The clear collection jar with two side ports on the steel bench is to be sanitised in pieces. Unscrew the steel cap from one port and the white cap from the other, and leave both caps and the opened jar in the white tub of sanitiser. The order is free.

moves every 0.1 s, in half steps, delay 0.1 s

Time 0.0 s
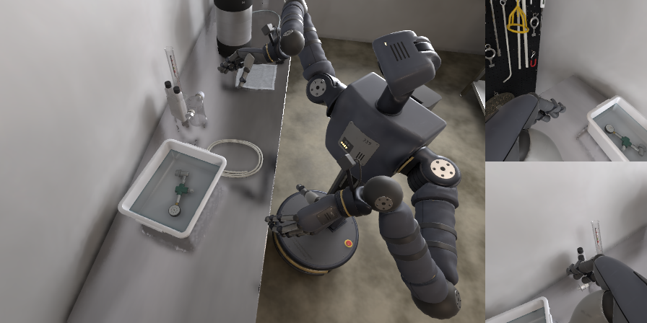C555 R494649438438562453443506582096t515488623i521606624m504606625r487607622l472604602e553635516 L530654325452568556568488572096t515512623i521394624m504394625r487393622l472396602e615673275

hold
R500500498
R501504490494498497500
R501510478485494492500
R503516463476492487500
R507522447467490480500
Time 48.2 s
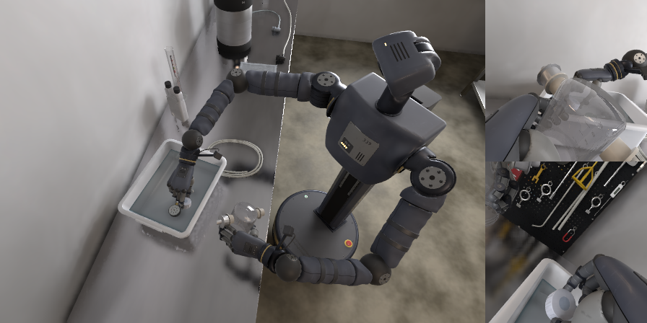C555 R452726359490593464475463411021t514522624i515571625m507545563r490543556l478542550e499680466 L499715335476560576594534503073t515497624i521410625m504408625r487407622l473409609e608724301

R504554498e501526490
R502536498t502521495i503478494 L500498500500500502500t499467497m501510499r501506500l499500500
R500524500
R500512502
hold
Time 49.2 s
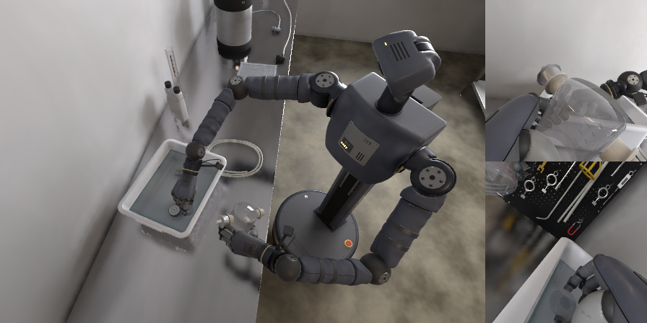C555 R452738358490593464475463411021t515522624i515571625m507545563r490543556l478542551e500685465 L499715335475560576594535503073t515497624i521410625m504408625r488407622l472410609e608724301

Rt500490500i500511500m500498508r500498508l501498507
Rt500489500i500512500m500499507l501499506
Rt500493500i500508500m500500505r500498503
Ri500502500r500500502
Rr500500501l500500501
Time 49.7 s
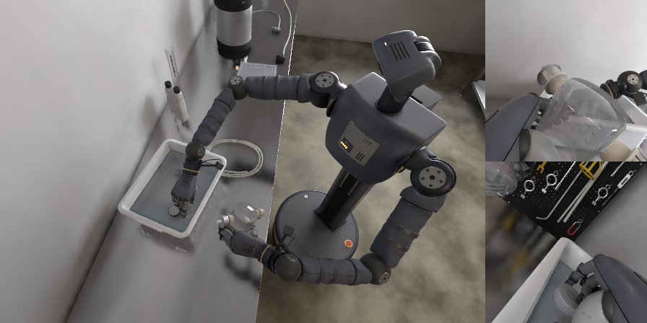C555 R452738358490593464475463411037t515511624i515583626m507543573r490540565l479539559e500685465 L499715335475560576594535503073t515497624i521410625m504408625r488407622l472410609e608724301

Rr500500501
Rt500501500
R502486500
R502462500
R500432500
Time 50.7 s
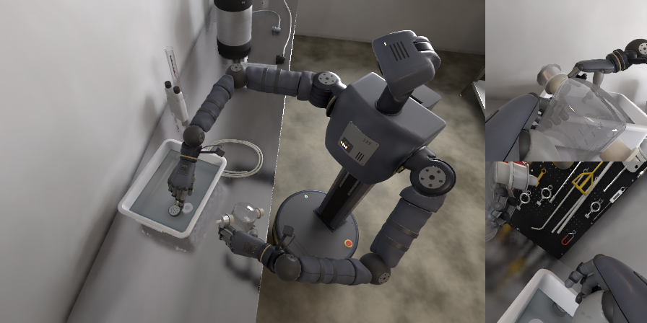C555 R457708356487594468480466408037t515511624i515583626m507544574r490540566l478539559e498667465 L499715335475560576594535503073t515498624i521410625m504408625r488407622l472410609e607725301

R580410447529476524500
R585418443534472526500
R589426440536472526500
R593430438537472523500e512422404
R595434437537474519500e523422394
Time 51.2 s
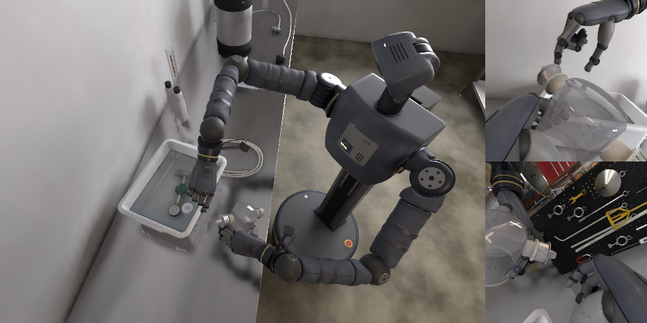C555 R478686342469595491509493401037t515511624i515583626m507544574r490540566l478539559e499647445 L499715335475560576594535503073t515498624i521410625m504408625r488407622l472410609e607724301

R595436435535476518500e534428389
R579462443530478514500e536450401
R549498457523484509500 Lt501467497l501499500
R517530476517490506500
R491544495
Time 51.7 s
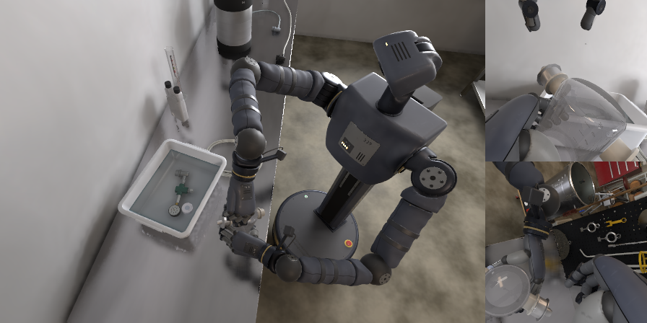C555 R498677327456589510527524407037t515511624i515583626m507544574r490540566l478539559e506637422 L500715335475559577594535503073t515497624i521410625m504408625r488407621l473409609e608724301

R482534504 Lt502466496i500519499m500511499r500505500l500502501
R491516505
R500502502
hold
hold
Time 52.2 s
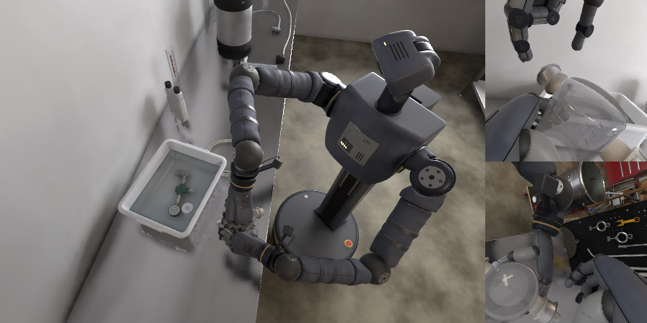C555 R495682328456589511528525407037t515511624i515583626m507544574r490540566l478539559e505639422 L499715335475560576594535503072t516497624i521411625m504409625r488407621l473411609e608724301

hold
hold
hold
hold
R488522502t500498500i500502500
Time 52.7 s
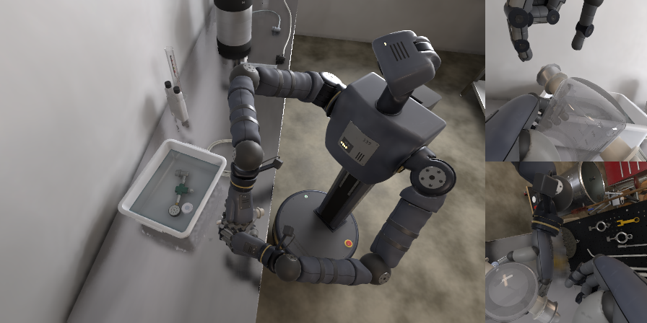C555 R495682328456589511528525407037t515511624i515583626m507544574r490540566l478539559e505639423 L499715335475560576594535503072t516497624i521411625m504409625r488407621l473411609e608724301

R476546505502500498500
R470556506
R472550506e491522507
R481540507e493516507
R489526505e495512507
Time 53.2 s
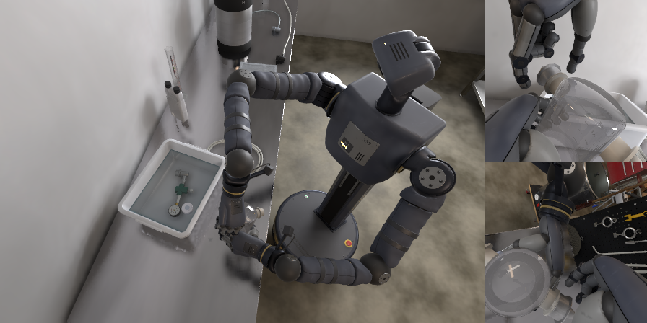C555 R489694329457589512528526407039t515510624i515584626m507544574r490540566l478539559e502646424 L499715335475560576594535503072t516497624i521411625m504409625r488407621l473411609e608724301

R496516502
R498508502500500500500m499500502
R498506502 L500494498500500502500
hold
Rt500504500i500497500m500500503
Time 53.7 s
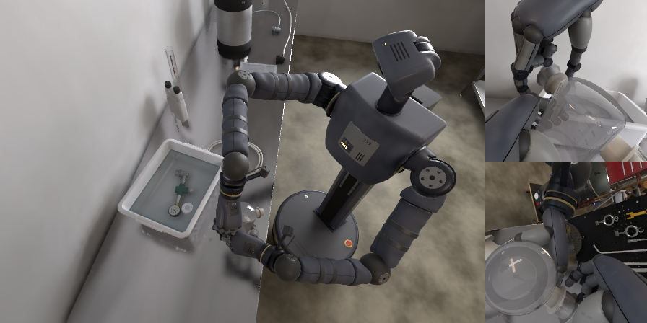C555 R488696329457590511528525407040t515509624i515584626m506544572r490540566l478539559e502646424 L499715335476560577594534503072t517497624i521411625m504409625r487408621l473411609e607724301

Rt500505500i500496500 Lt499466496
Rm500500502
Rt500504500i500496500
Rt500503500i500495500m500500502
Rt500503500i500495500
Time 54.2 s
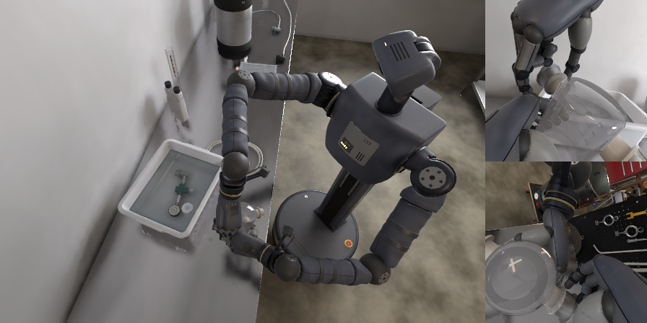C555 R488696329457590511528525407032t515515624i515579626m506543572r490540566l478539559e502646424 L499715335476560577594534503072t517497624i521411625m504409625r487408621l473411609e607724301

Rt500503500i500494500
Rt500504500i500494500
Rt500504500i500494500 Lt498466496
Rt500504500i500494500
Rt500504500i500494500
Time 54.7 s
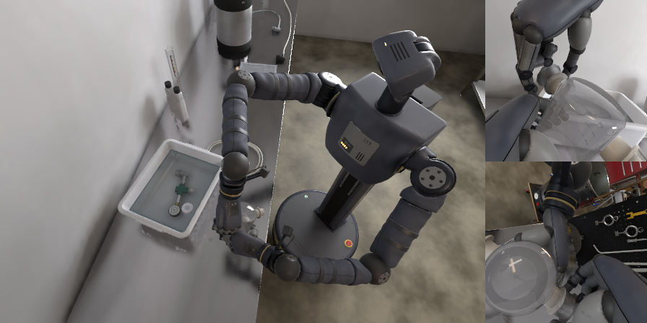C555 R488696329457590511528525407023t515520624i515571626m506543572r490540566l478539559e502646424 L499715335476560577594534503072t517497624i521411625m504409625r487408621l473411609e607724301

Rt500501500i500493500
Rt500499500i500493500
Ri501493500
Ri501493500
Rt500502500i501496499
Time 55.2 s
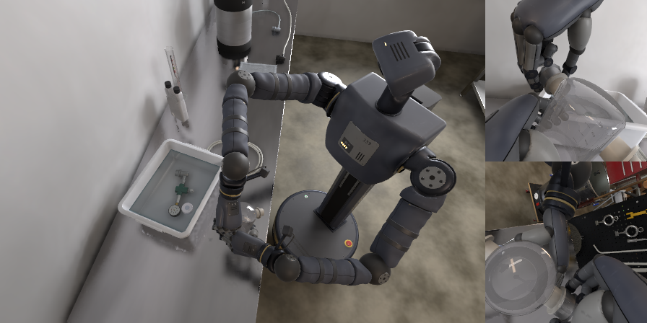C555 R488696329457590511528525407018t515520624i516563626m506543572r490540566l478539559e502646424 L499715335477560577594534503072t516497624i521411625m504409625r487408621l473411609e607724301

Rt501514498i502486495m500501501r500500499l501500499
Rt502525493i504476489m500501498r500500497l501500497
R499506504500500500500t502531490i505469485m500500497
R501506504491496495500m500500497r500500497 L502498500502500504500
R501504504481492490500t501529490m500500497r500500497l501501497 L500500502506502503500
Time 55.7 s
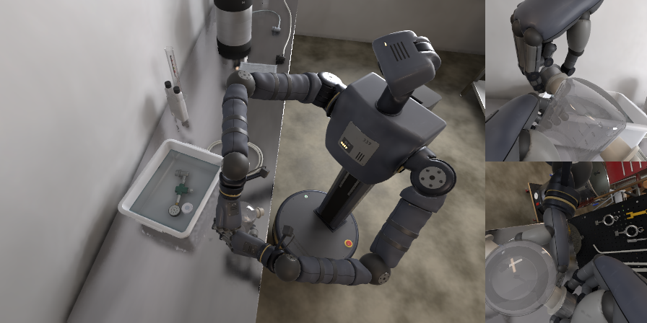C555 R488696329457590510528524407011t516525624i518558625m506544568r490540563l479539557e501647426 L499715335476560577594534503072t516497624i521411625m504409625r487408621l473411609e607724301

R499504504474488489500i504473487 L499500504509504505500
R500506502470486488500m500500497r500500497 L497500504509504505500
R502506498468486486500r500501497l500500498 L498500502509504505500
R501506496466486486500 L501498504511506505500
R503506494466486486500i504478489r500501497l500500498 L499498504511506505500
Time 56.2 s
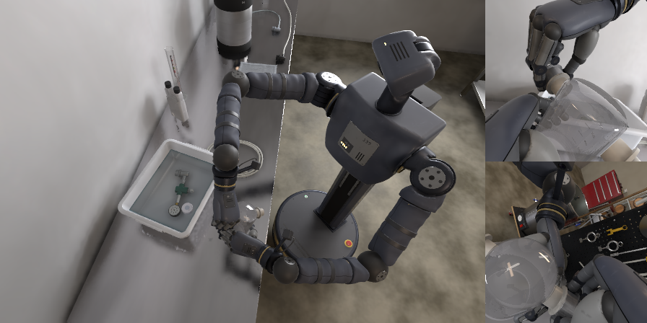C555 R488697328468593483539496408009t517526623i517553623m506546563r490540559l479540553e497658437 L499715336476553581593538502072t515497624i521411625m503409625r487407621l473410609e607726304

R503508494466486486500e492556535 L499498506511506505500
R503508494466484486500e494560529 L499498506510506503500
R505506493466484488500t500526491i503481491m501499500r500501499l500501499e499566526 L497498506510506503500
R505506493466486488500 L497498508508506503500e489504511
R505506495466486486500 L499500508508508503500e489508507
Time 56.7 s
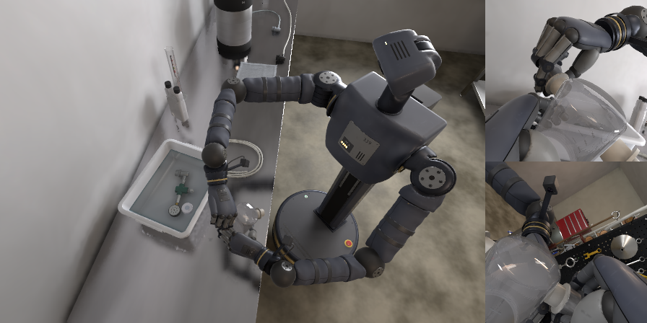C555 R488698325483586452548465419002t518530622i518548622m506546562r490541557l479540551e496674444 L498714337477544587591541503073t515497624i521411625m504409625r487407621l473410609e605728308

R504506498466486488500i503484492r499501499l500501500 L499498508510508503500
R504500498466486488500e511566507 L497496508508508503500t501465497
R504502499470486490500 L497498508508508503500
R504500499473490491500 L499496508506506501500
R504502498481494494500 L501498506504504499500
